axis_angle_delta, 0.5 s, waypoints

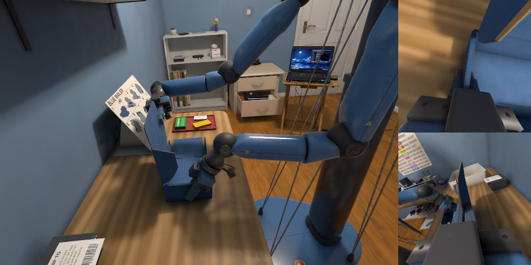R 624 -91 217, 1 98 -20, 99 -3 -13, 7. L 547 110 27, 55 -4 -83, -8 -100 0, 14. Base. Camera 549 636 565, -8 -86 -50, -99 14 -7

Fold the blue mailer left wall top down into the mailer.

right position: 0.1 0.2 0.1; rotation: 0.43 0.83 0.36 1.3; gripper: 0.0
left position: 0.4 0.0 0.3; rotation: -0.02 -0.92 0.38 1.4; gripper: 0.9
base: 0.0 0.0 0.0
